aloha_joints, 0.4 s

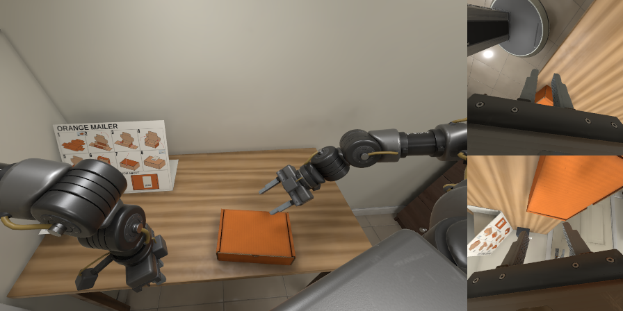R joints 86 78 -113 129 -29 7 37, 384 -272 175, 19 71 -68, -96 -1 -27, 60. L joints 99 9 -104 133 -69 0 124, 323 67 184, -9 -7 -99, 100 1 -9, 25. Torso joints 793. Base. Head -25 44. Camera 125 -35 693, 66 -30 -69, -42 -91 0
[1.728, 0.162, -1.816, 2.328, -1.197, 0.002, 2.156, 0.22, 1.507, 1.370, -1.964, 2.254, -0.499, 0.129, 0.649, 0.54, 0.793, 0.000, 0.000, 0.000, -0.429, 0.764]

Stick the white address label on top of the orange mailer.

[1.728, 0.162, -1.816, 2.328, -1.197, 0.002, 2.158, 0.22, 1.507, 1.370, -1.964, 2.255, -0.499, 0.128, 0.649, 0.54, 0.793, 0.000, 0.000, 0.243, -0.428, 0.764]
